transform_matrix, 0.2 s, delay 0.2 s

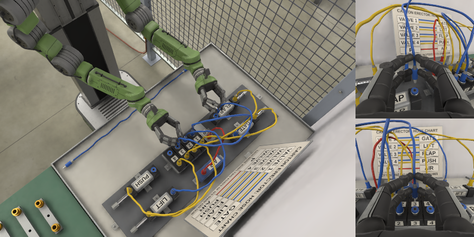R 688 -42 143, 100 0 3, 0 -100 0, 0, tips 18 -9 147, 18 7 147, -18 12 146, -18 -13 146. L 697 178 143, 95 -31 3, -31 -95 0, 1, tips 18 6 147, 18 -10 148, -18 -11 147, -18 13 147. Base. Camera 948 -294 1159, -29 28 -91, 67 74 1
right matrix: -0.033 -0.004 0.999 0.688 0.000 -1.000 -0.004 -0.042 0.999 0.000 0.033 0.143; gripper: 0.000; thumb: 0.018 -0.009 0.147; index: 0.018 0.007 0.147; middle: -0.018 0.012 0.146; ring: -0.018 -0.013 0.146
left matrix: -0.031 -0.309 0.950 0.697 0.014 -0.951 -0.309 0.178 0.999 0.003 0.033 0.143; gripper: 0.001; thumb: 0.018 0.006 0.147; index: 0.018 -0.010 0.148; middle: -0.018 -0.011 0.147; ring: -0.018 0.013 0.147
base: 0.000 0.000 0.000

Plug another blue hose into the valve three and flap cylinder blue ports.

right matrix: -0.032 -0.004 0.999 0.688 0.001 -1.000 -0.004 -0.041 0.999 0.000 0.032 0.135; thumb: 0.019 0.004 0.141; index: 0.018 -0.011 0.138; middle: -0.018 -0.004 0.139; ring: -0.018 0.003 0.140
left matrix: -0.030 -0.309 0.950 0.698 0.014 -0.951 -0.309 0.179 0.999 0.004 0.033 0.136; gripper: 0.000; thumb: 0.018 -0.008 0.140; index: 0.018 0.011 0.138; middle: -0.018 0.007 0.138; ring: -0.018 -0.005 0.139
